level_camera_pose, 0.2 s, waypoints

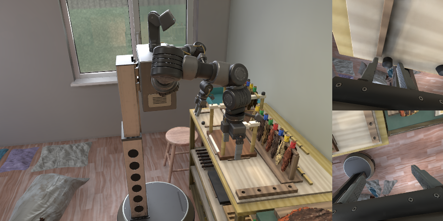R 233 596 836, 0 100 0, 14 0 -99, 110. L 196 901 1697, -29 96 -4, 14 0 -99, 45. Camera 931, -1 46 89, 100 3 0
R558649459500600500514500401110 L549725674471596496514500401045

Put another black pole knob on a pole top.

L549725674471596496514500401005
